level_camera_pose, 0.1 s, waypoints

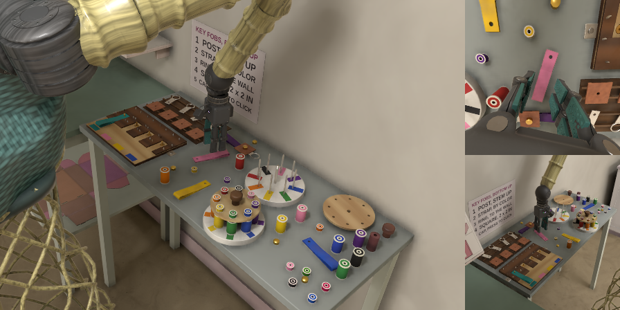R 6 848 1283, -1 100 -1, -42 0 91, 40. Base. Camera 905, 4 57 82, 100 -7 0
R502712571499600499458500591040 B500500500

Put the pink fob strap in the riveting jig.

R502713571500600499458500591040
